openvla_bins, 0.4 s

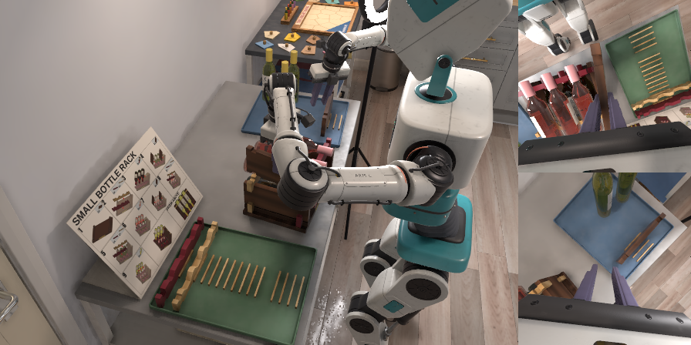R 216 -259 1589, -14 57 81, 94 -17 28, 33. L 57 -17 1230, 0 75 66, -54 56 -63, 15. Base. Camera 1060, -1 -75 -67

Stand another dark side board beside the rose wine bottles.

157 94 186 126 185 167 66 126 125 152 129 106 107 0 128 128 128
